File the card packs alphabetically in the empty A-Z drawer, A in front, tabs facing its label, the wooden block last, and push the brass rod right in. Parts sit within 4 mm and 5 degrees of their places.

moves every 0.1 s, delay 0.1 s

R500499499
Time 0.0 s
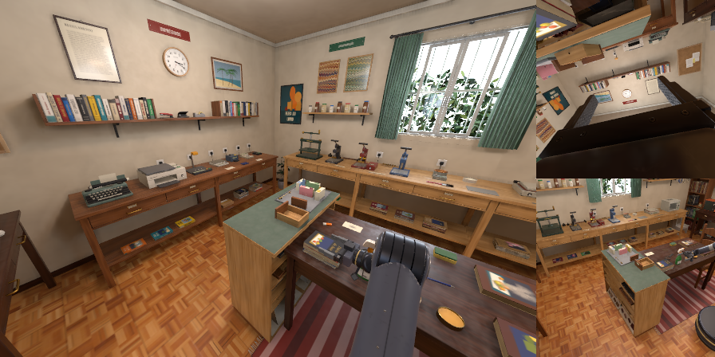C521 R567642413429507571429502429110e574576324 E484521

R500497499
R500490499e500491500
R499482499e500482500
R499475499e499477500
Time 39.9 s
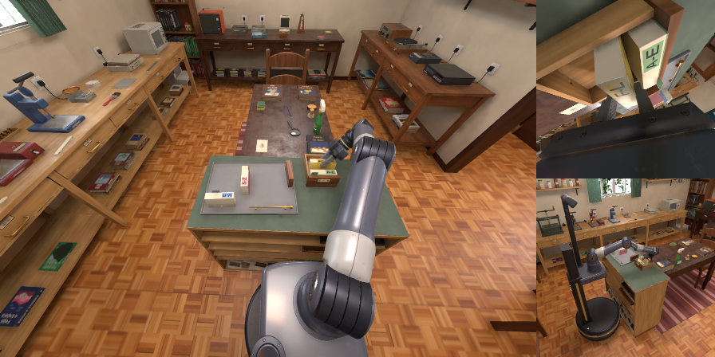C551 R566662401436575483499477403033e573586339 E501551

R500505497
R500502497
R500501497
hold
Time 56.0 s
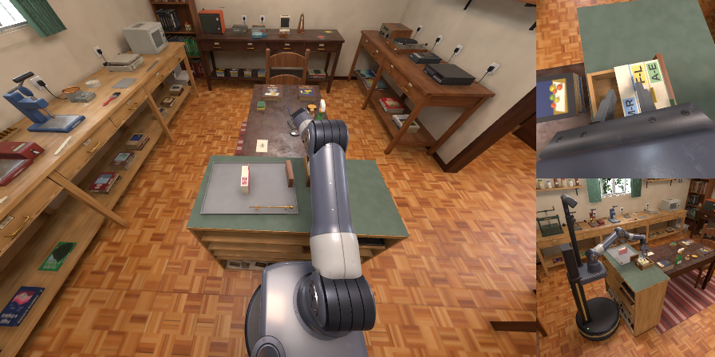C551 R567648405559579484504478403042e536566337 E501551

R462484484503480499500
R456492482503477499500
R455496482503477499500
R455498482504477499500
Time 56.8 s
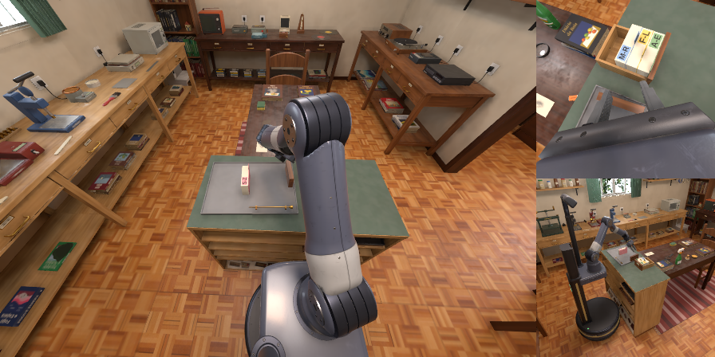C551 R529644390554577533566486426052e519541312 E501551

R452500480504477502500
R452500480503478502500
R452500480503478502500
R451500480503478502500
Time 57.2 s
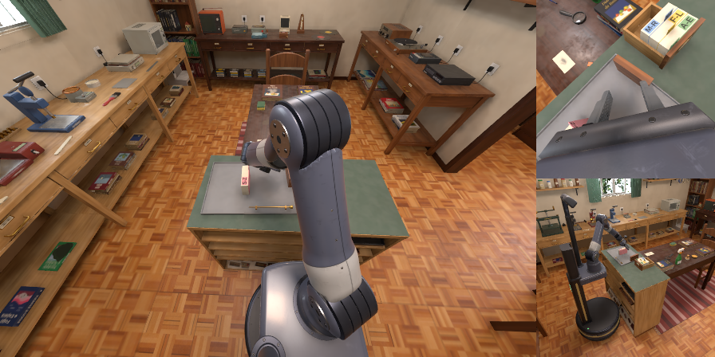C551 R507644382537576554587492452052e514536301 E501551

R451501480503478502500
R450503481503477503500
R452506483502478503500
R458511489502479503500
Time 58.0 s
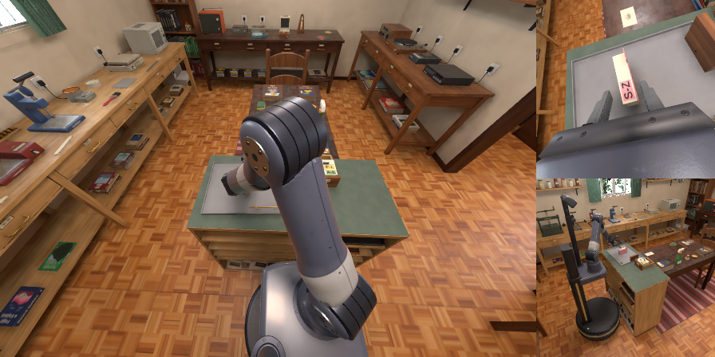C551 R474652373498573568600498504052e506538298 E501551

R501501501500499501500
hold
hold
R501504505
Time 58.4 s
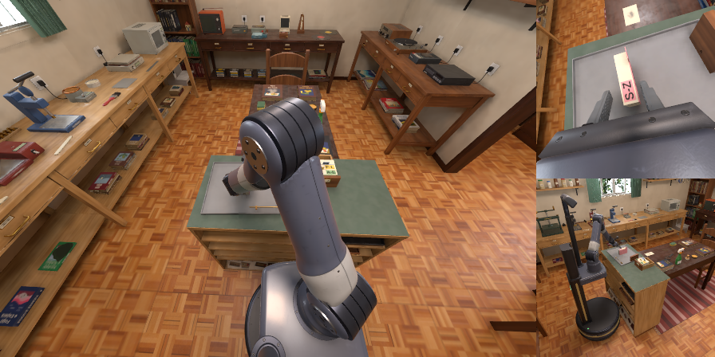C551 R474653373497573568600499505052e505538298 E501551

R501510511
R501518517
R500521520
R500520518
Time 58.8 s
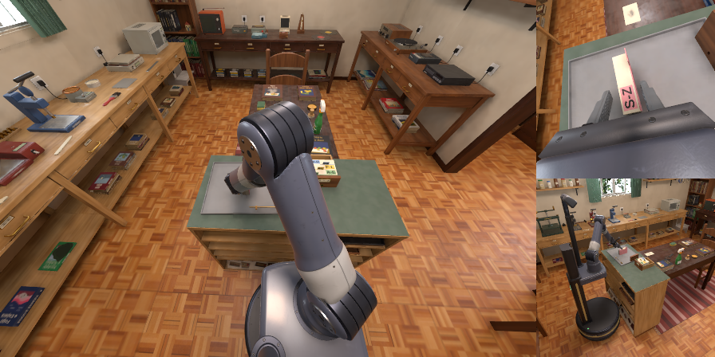C551 R474660380497574568600499505052e503544306 E501551

R500515514
R501509510
R501504505
R501501501
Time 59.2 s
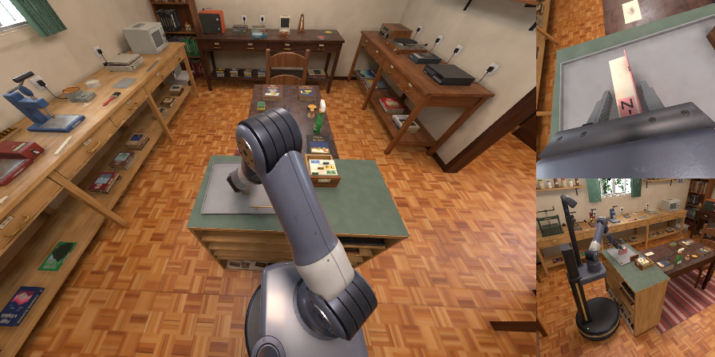C551 R474665385497574568600499505052e501548310 E501551

hold
hold
R501499499500500500473
hold
hold
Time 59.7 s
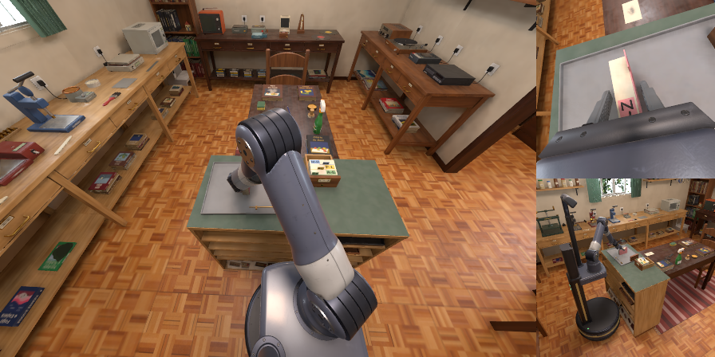C551 R474665385497574568600499505045e501548311 E501551

hold
hold
hold
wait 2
R501493499
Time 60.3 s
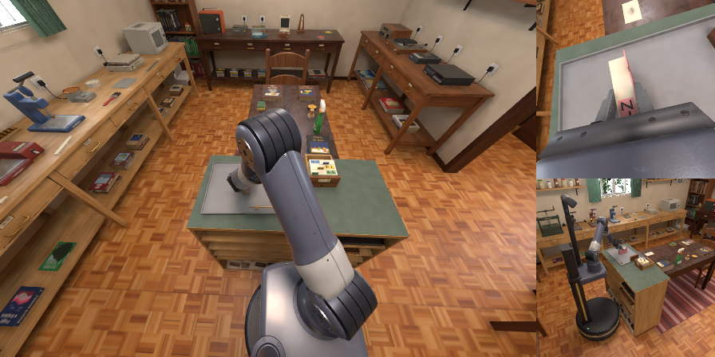C551 R474665385497574568600499505033e501548310 E501551

R502484499
R505468501500502500500
R510455503500505499500
R518450506500509499500
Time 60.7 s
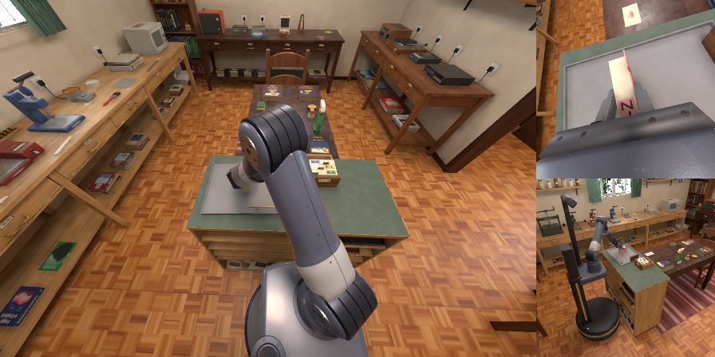C551 R475656385499574568600499503033e506541304 E501551

R527455509500513498500
R537466513499517498500
R544478516499520498500
R547488517499521497500
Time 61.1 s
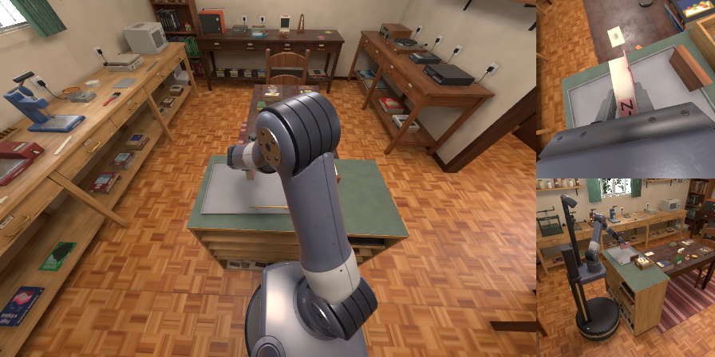C551 R488639390516575565598496481033e513536301 E501551

R548494516499521497500
R548497516498522497500
R549498516498522497500
R548499515498521498500
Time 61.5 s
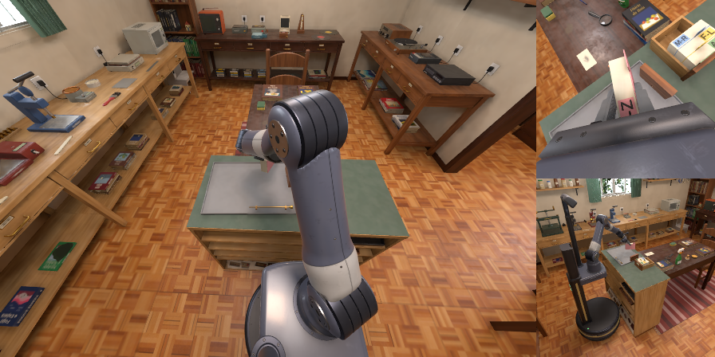C551 R509636398539575553586491451033e516539308 E501551

R549499515498522498500
R548499515498522498500
R547499515498521499500
R547499514498521499500
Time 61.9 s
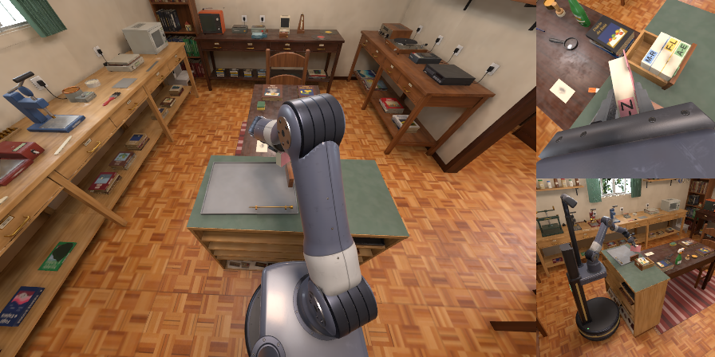C551 R530637405555576535565486426033e521546318 E501551

R547499514497521499500
R546499514497521499500
R546499514497520499500
R546499514497520499500
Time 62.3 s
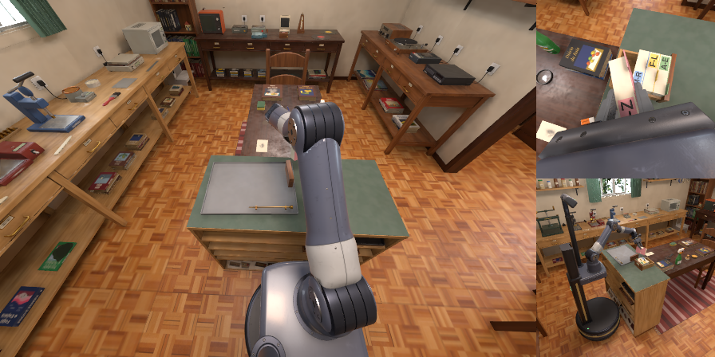C551 R550637411564576511538482409033e527558330 E501551

R544500514498520500500
R539502512498519500500
R531503509498516500500
R520503505499512500500
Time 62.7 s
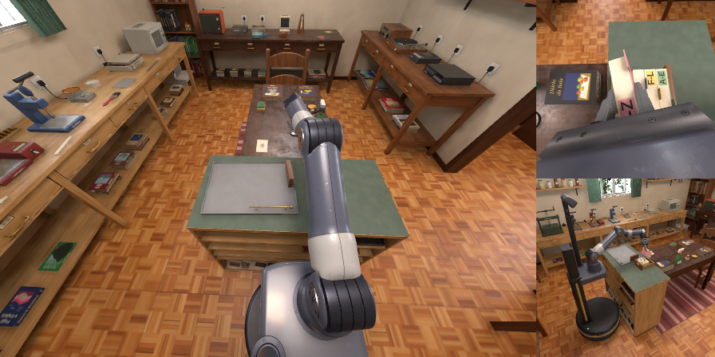C551 R568638417564576489510477403033e535577342 E501551

R510503502500507500500
R503501500500503499500
hold
hold
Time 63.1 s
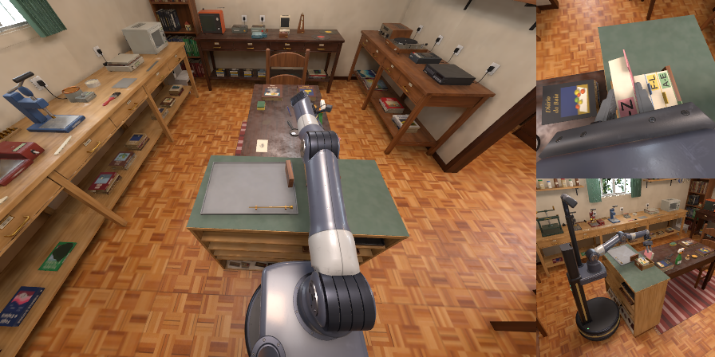C551 R571639418562576482500477403033e537584344 E501551

R501499499
hold
R500503498
R500507498
R500513498499500500500
